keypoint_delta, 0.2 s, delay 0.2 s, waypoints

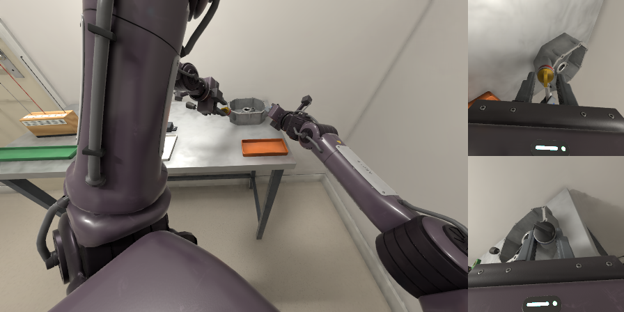R 154 322 608, -23 24 94, 81 59 5, 29. L -42 287 568, 45 70 55, 9 -65 76, 34. Camera 387, 0 69 72, 100 0 0

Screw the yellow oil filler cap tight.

R500499500523518501478485498 L500499500505522469493480532
